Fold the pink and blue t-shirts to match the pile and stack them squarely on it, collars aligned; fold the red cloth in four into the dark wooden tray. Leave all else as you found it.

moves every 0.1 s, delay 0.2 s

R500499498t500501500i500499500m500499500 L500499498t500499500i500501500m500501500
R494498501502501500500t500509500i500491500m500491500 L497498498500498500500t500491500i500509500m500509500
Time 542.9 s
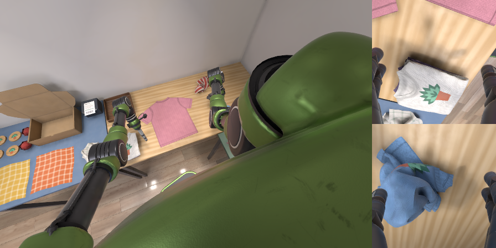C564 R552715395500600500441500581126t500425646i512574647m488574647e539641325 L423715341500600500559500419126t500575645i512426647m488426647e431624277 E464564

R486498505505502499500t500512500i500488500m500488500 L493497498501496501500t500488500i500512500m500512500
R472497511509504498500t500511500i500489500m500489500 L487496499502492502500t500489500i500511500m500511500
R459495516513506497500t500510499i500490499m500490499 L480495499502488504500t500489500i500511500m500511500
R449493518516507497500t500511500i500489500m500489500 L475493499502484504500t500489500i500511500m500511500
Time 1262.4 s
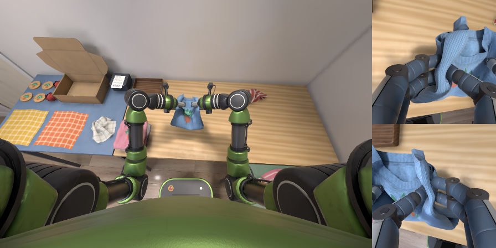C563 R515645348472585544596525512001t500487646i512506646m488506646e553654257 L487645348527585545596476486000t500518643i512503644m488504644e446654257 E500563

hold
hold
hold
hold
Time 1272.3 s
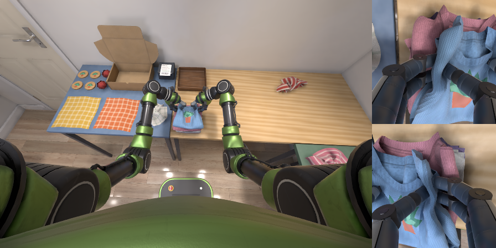C563 R516685370475597505597525501005t500487644i512510646m488510645e552648282 L487685369526597505597475498002t500516643i512497645m488497645e448647281 E500563

R505499499500500498500t500490500i500511500m500511500 L496499499t500507501i500485500m500487500
R505499499m500503500 L496499498500500502500i500492500m500494500
R505499499500500498500t500501500 L495499498500500502500i500498500
R505499499 L495499499500500502500
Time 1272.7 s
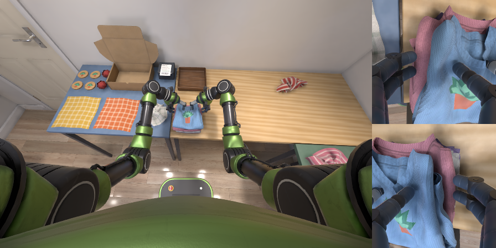C563 R518685370476597505597524500052t500465645i512534647m488534646e553648282 L486685369524597506597476499049t500534646i512468646m488468647e447648281 E500563

R505499499500500498500 L495499499500500502500
R505499499500500498500 L495499499
R505499499500500498500 L496499499500500502500
R505499499500500498500 L496499499
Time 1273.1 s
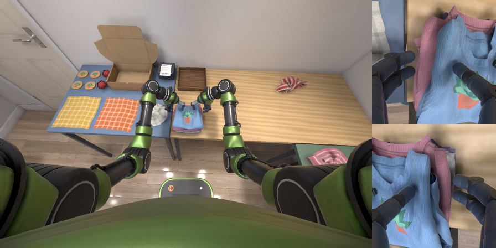C563 R520685370478597504598522500051t500466645i512533647m488533646e553648282 L484685369522597505598478499050t500534646i512467646m488467647e447648281 E500563

R505499499 L496499499500500502500
R505499499500500498500 L495499499500500502500
R505499499 L495500499500500502500
R505499499500500498500 L495500499500500502500
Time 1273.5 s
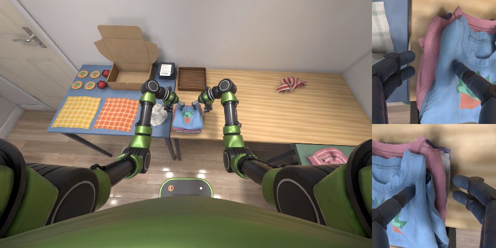C563 R521685370480598504598520500051t500466645i512533647m488533646e553647282 L483685369520598505598480499050t500534646i512467646m488467647e447648281 E500563

R505500499 L495499499
hold
R502500499500500499500 L498499499
hold
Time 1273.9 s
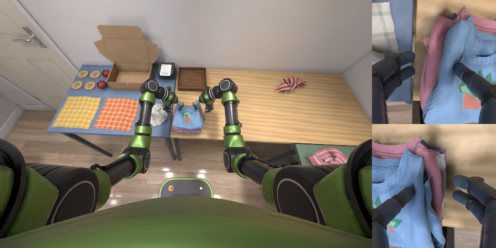C563 R523685370482598504598518500051t500466645i512533647m488533646e553647282 L481685369518598505598482499050t500534646i512467646m488467647e447648281 E500563

R500499499
hold
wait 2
R500494499 L500495499500500501500
R500489499501500499500 L500489499
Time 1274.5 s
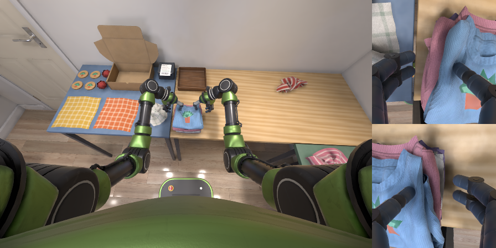C563 R523685370483598504598518500051t500466645i512533647m488533646e553647282 L481685369518598505598482499050t500534646i512467646m488467647e447648281 E500563

R500481499 L499482499500500502500
R501476499501500498500 L499477499501500502500
R502472498503500498500 L498473498502500502500
R505472497504500498500 L497472498504500503500
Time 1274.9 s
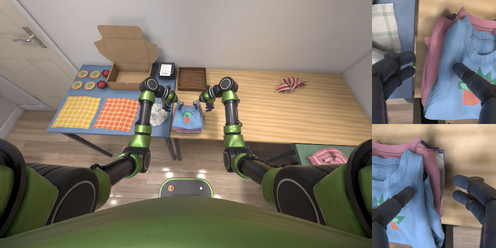C563 R523682370483598505599517500051t500466645i512533647m488533646e553647282 L481682369516599505599484499050t500534646i512467646m488467647e447647282 E500563

R508473496506500497500 L494473497505500503500
R512474495506500497500 L492474495506500503500
R515474494506500497500 L490475494506500503500
R517475494506500498500 L489475493506500503500
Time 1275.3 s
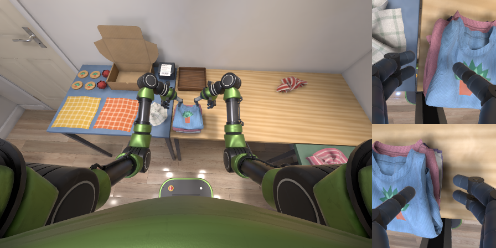C563 R525673369486599510599514501051t500466645i512533647m488533646e553647282 L479673369514599509599487498050t500534646i512467646m488467647e447647282 E500563

R517479494505500498500 L489479494505500502500
R515484495504500498500 L491484495504500502500
R510491496 L494490496
hold
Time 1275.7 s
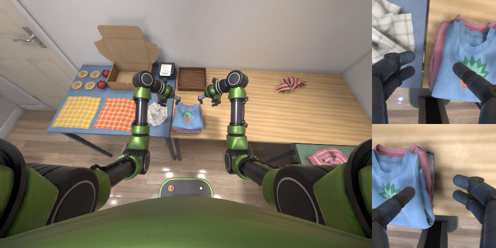C563 R530665368488598516599512501051t500466645i512533647m488533646e554648281 L476666367511598516599490497050t500534646i512467646m488467647e447648280 E500563

hold
hold
hold
B501498500
B503491500
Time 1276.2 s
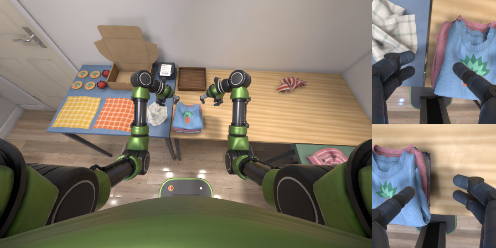C563 R532664368489598517599511502051t500466645i512533647m488533646e555648280 L475664367510598517600491497050t500534646i512467646m488467647e446648280 E500563

B507481500
B511470501
B514461501
B517453501
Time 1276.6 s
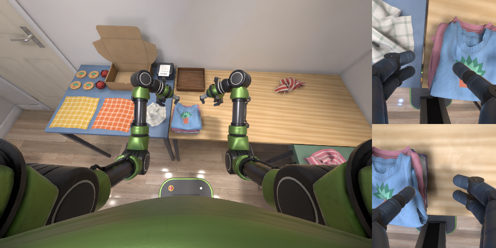C563 R533664368490598518599510502051t500466645i512533647m488533646e555648280 L476664367510598517599490497050t500534646i512467646m488467647e447648280 E500563

B520446500
B522440501
B523436501
B524434501
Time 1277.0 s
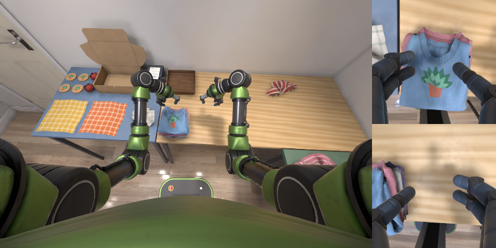C563 R533664368489598517599510502051t500466645i512533647m488533646e552648279 L475664367510598517600490497050t500534646i512467646m488467647e444648279 E500563

B524433501
B524433501
B523436501
B522440501
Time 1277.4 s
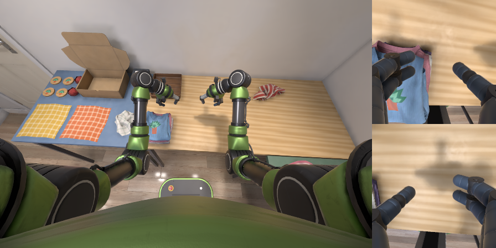C563 R532664368489598517599511502051t500466645i512533647m488533646e551648279 L475664367510598517600491497050t500534646i512467646m488467647e443648279 E500563

B520446501
B517453501
B514462500
B510472500
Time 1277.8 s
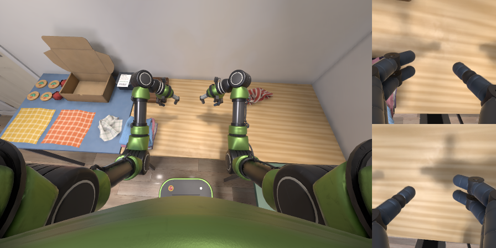C563 R532664367489598517599511502051t500466645i512533647m488533646e551648279 L474664367509598517600491497050t500534646i512467646m488467647e443648279 E500563

B507482500
R497498498 B503491501
hold
hold
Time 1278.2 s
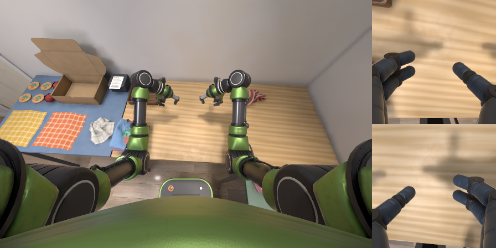C563 R531664367489598517599511502051t500466645i512533647m488533646e553648279 L474664366509598517600491497050t500534646i512467646m488467647e444648279 E500563

hold
hold
hold
R507500502499503500500t500505500i500495500m500495500
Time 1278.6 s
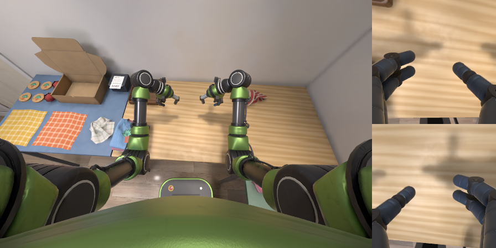C563 R532664368489598517599510502051t500466645i512533647m488533646e555648280 L475664367510598517600490497050t500534646i512467646m488467647e447648280 E500563

R513501505499505500500
R523502509498510500500t500505500i500495500m500495500
R531503512497513500500t500505500i500495500m500495500
R536504515496515499500t500505500i500495500m500495500
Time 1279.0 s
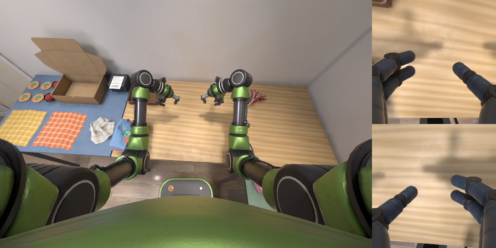C563 R534664369490598517599511498043t500469645i512530647m488529647e555648280 L475664367510598517600491497050t500534646i512467646m488467647e446648280 E500563

R538505516496516499500t500504499i500497499m500497499
R538506516496516499500t500512497i500491498m500491498
R537507515496516499500t500504499i500497499m500497499
R536507514496516499500t500509498i500493499m500493499
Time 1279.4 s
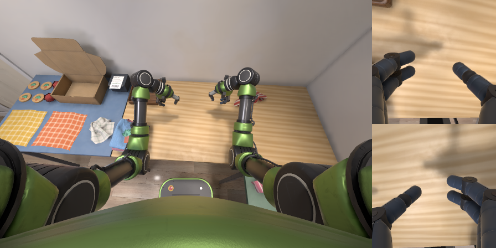C563 R546666374493599514598510482033t500475645i512525646m488525646e558647283 L475664367510598517600491497050t500534646i512467646m488467647e446648280 E500563

R536507514496516499500t500495502i500503502m500503502
R535508514496517499500
R535508514496518499500t500493502i500504501m500504501
R534509513496518499500m500502500
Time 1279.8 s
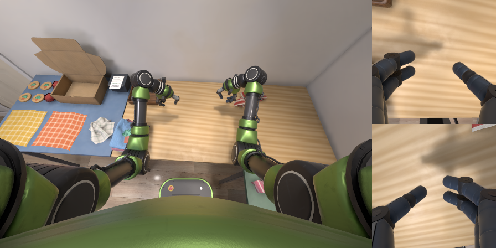C563 R557668378495599510593508464024t500480644i512521646m488521646e562645287 L475664367510598517600491497050t500534646i512467646m488467647e446648280 E500563

R534510513496518499500
R534510512497518499500
R534511512497519499500
R533512512497519499500
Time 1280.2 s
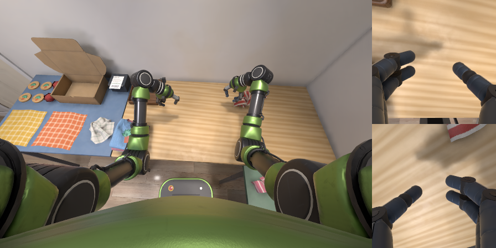C563 R569672383498600505584505446032t500475646i512524647m488524647e565643290 L475664367510598517600491497050t500534646i512467646m488467647e446648280 E500563

R531513512496519499500
R527512510497516499500
R520509507498512499500
R513505504499507499500
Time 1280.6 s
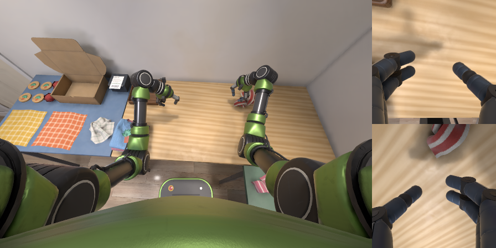C563 R579676387499600501571502430032t500475646i512524647m488524647e568641293 L475664367510598517600491497050t500534646i512467646m488467647e446648280 E500563

hold
hold
hold
hold
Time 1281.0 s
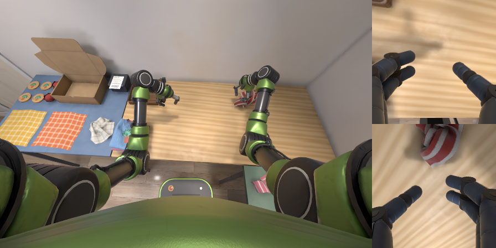C563 R584678389500600500565500424032t500475646i512524647m488524647e570639294 L475664367510598517600491497050t500534646i512467646m488467647e446648280 E500563

hold
hold
R499499499
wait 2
R500503498500503500500
R501507498500506500500
R503513498500509500500
R504518498500512500500
R505521498500514500500
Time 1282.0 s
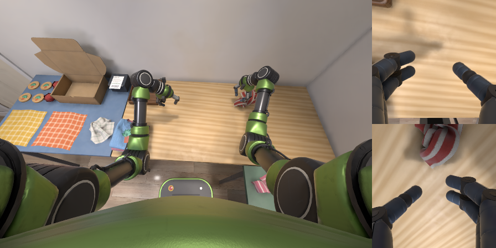C563 R584679389500600500563500422032t500475646i512524647m488524647e570640294 L475664367510598517600491497050t500534646i512467646m488467647e446648280 E500563

R505523498501515500500
R504523498501514500500
R504523498501514499500
R503523498500512499500
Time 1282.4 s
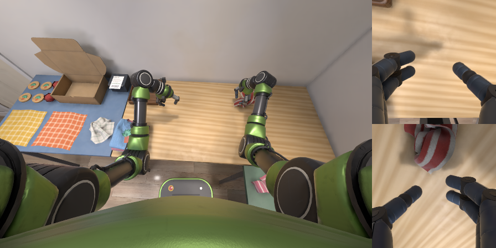C563 R585685389499600500551500414032t500475646i512524647m488524647e569641292 L475664367510598517600491497050t500534646i512467646m488467647e446648280 E500563

R503523499500511499500
R501523499500508500500
R501523499501506500500
R500520499
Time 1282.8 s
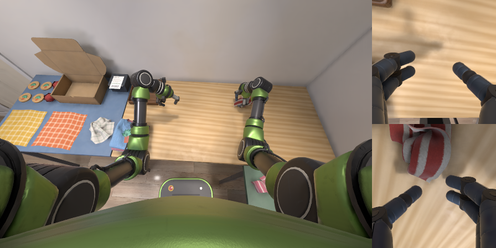C563 R587693388500600500539500408032t500475646i512524647m488524647e568643290 L475664367510598517600491497050t500534646i512467646m488467647e446648280 E500563

R500516499
hold
hold
hold
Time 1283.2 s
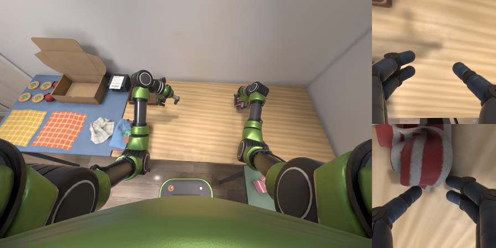C563 R587700388500600500534500406032t500475646i512524647m488524647e568643289 L475664367510598517600491497050t500534646i512467646m488467647e446648280 E500563

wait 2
R499500499
R499501499
R499502499
R500502499
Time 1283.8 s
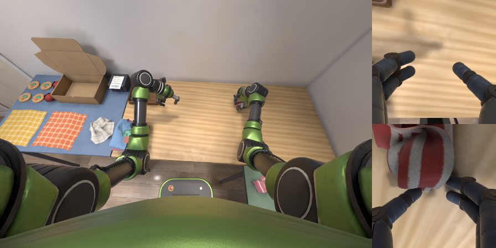C563 R587701388500600500534500406032t500475646i512524647m488524647e568643289 L475664367510598517600491497050t500534646i512467646m488467647e446648280 E500563

R500502499
R500502499
R500502499
R500502499
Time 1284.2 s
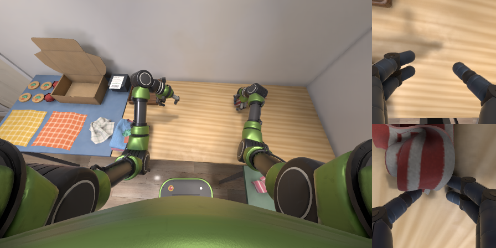C563 R587702388500600500534501406032t500475646i512524647m488524647e568643289 L475664367510598517600491497050t500534646i512467646m488467647e446648280 E500563

R499502499
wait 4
R498501497
R494501494
R491501492
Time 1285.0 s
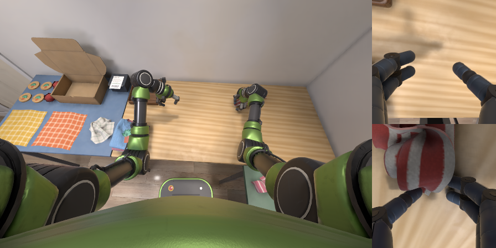C563 R587703389500600501534501406031t500475645i512524647m488524647e568643289 L475664367510598517600491497050t500534646i512467646m488467647e446648280 E500563

R489501490
R488501489t500499500
R487502489
R487502489
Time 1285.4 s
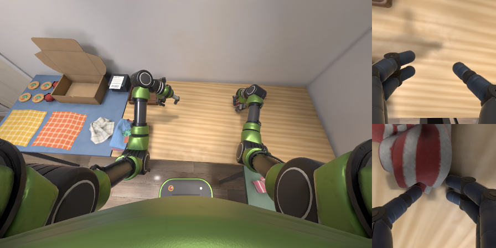C563 R585703387500600501534501406032t500475645i512524647m488524647e567644287 L475664367510598517600491497050t500534646i512467646m488467647e446648280 E500563

R487502489
R489502490
hold
Rt500500501
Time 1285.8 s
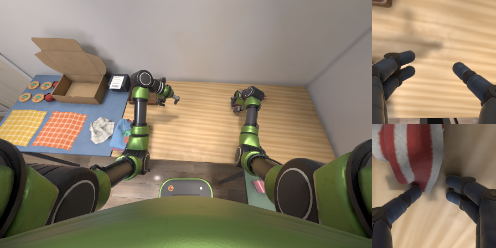C563 R582703384500600501534501406032t500475645i512524646m488523646e565646283 L475664367510598517600491497050t500534646i512467646m488467647e446648280 E500563

Rm500501501
hold
Rm500501500
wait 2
R499498499
R499497498498499500500
R500494498
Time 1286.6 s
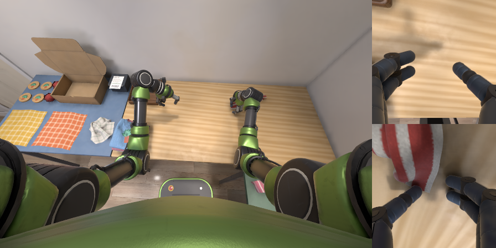C563 R580703383500600501534501406032t500475646i512524646m488524647e564647282 L475664367510598517600491497050t500534646i512467646m488467647e446648280 E500563

R501492499
R504493500499501500500m500499500
R507495501499502500500t500500499
R508499501500503500500
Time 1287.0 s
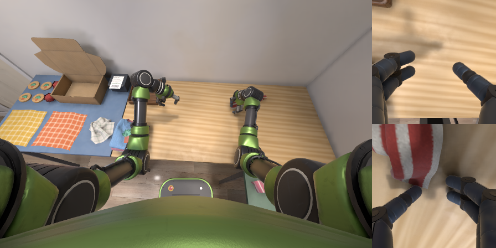C563 R580702382500600499534500406033t500475646i512524646m488524647e564647282 L475664367510598517600491497050t500534646i512467646m488467647e446648280 E500563

R508501501
R505503501
R503504500500501500500
hold
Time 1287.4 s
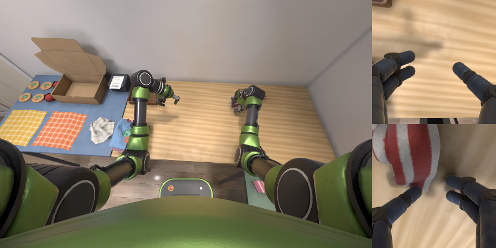C563 R582701383500600499532499405032t500475645i512524646m488524647e565646283 L475664367510598517600491497050t500534646i512467646m488467647e446648280 E500563

R500502499
hold
hold
hold
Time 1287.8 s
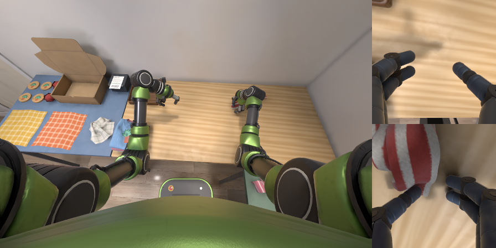C563 R583702383500600499531499405032t500475645i512524646m488524647e565646284 L475664367510598517600491497050t500534646i512467646m488467647e446648280 E500563

hold
R499500499
R499501499
R499502499
R500503499
hold
Rt500500501
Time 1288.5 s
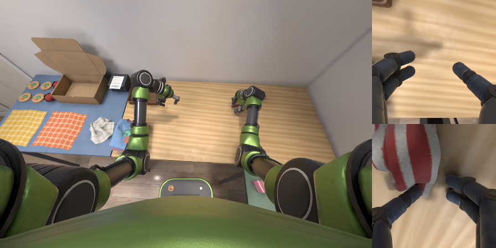C563 R583703384500600499531499405032t500475645i512524646m488524647e565646284 L475664367510598517600491497050t500534646i512467646m488467647e446648280 E500563

hold
R500502498
Rt500499501
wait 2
R499502499t500505500i500495500m500495500
R499502500
R499502501t500505500m500495500
R499502501t500505500i500495500m500495500
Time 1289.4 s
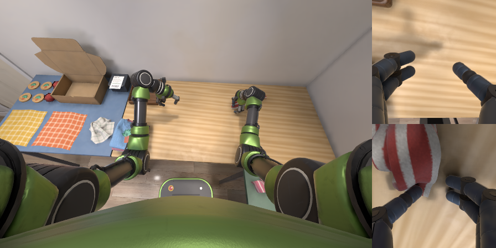C563 R583703384500600500531500405030t500476646i512523646m488523647e565646284 L475664367510598517600491497050t500534646i512467646m488467647e446648280 E500563

R499502501t500505500i500495500m500495500
R499502501m500495500
R499502501t500504500i500495500m500495500
R499502501t500504500i500495500m500495500
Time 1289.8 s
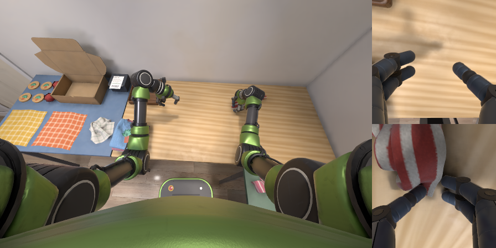C563 R583703385500600500531500405018t500482645i512517646m488517647e565646285 L475664367510598517600491497050t500534646i512467646m488467647e446648280 E500563

R499502501i500495500m500495500
R499502501t500504501i500495500m500495500
R499502501i500495500m500495500
R499502501t500504501i500495500m500495500
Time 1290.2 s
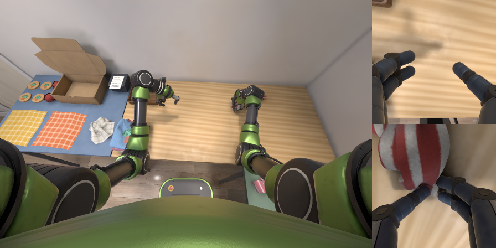C563 R582703386500600499531500405007t500487645i512512647m488511647e565645286 L475664367510598517600491497050t500534646i512467646m488467647e446648280 E500563

R499503501t500505500i500495500m500495500
Rt500505500i500495500m500495500
R500502499t500501500i500495500m500493499
Rt500501499i500499499m500497498
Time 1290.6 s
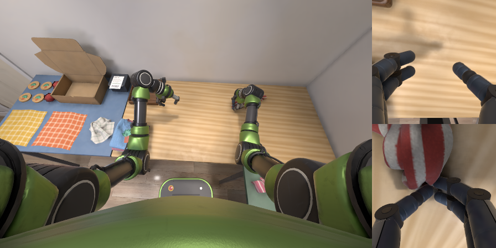C563 R582703387500600499531500405000t500491645i512507647m488507647e566645287 L475664367510598517600491497050t500534646i512467646m488467647e446648280 E500563

Rt500513494i500490495m500488494
Rt500524487i500482490m500480489
Rt500530481i500476486m500474485
Rm500479488
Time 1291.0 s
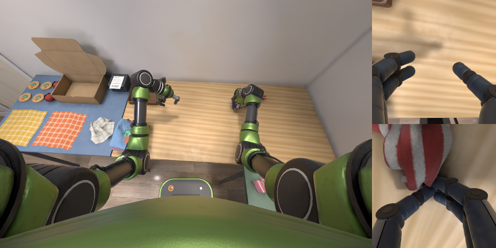C563 R582703387500600499531499405000t500494645i512504647m488503646e565645287 L475664367510598517600491497050t500534646i512467646m488467647e446648280 E500563

Rt500525483i500477487
Rt500524484
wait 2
R499495499501499500500
R499491498501498500500
R499483498502496500500
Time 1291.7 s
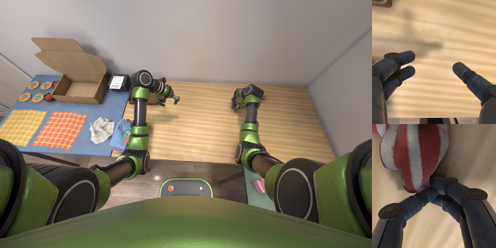C563 R582703387500600499531499405000t500498643i512503646m488499644e565645287 L475664367510598517600491497050t500534646i512467646m488467647e446648280 E500563

R499477498503495499500
R498473498504494500500
R497472497505494500500
R496473497505493501500
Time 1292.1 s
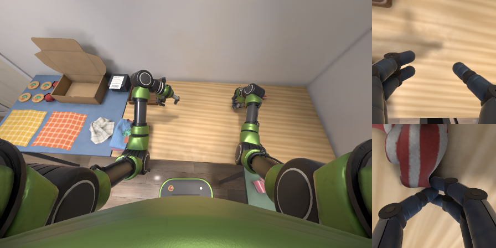C563 R582699386500600501535501406000t500498643i512503646m488499644e565645285 L475664367510598517600491497050t500534646i512467646m488467647e446648280 E500563

R495473496506492501500
R494473496506491501500
R493473496506491501500
R493477496505493501500
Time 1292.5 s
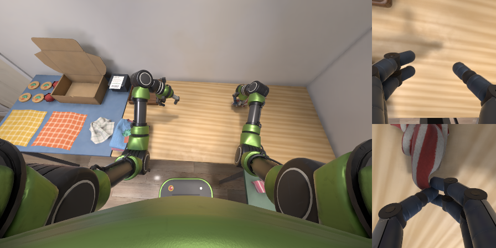C563 R581691386499600507542506409000t500498643i512503646m488499644e565646283 L475664367510598517600491497050t500534646i512467646m488467647e446648280 E500563

R494482496504494501500
R495489497
hold
hold
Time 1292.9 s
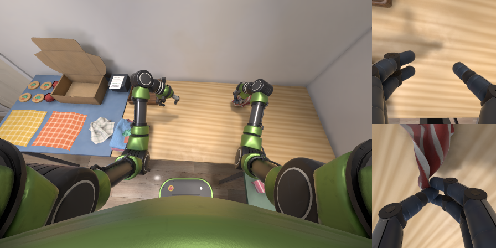C563 R579683385497599513549512414000t500498643i512503646m488499644e565647281 L475664367510598517600491497050t500534646i512467646m488467647e446648280 E500563

hold
hold
hold
hold
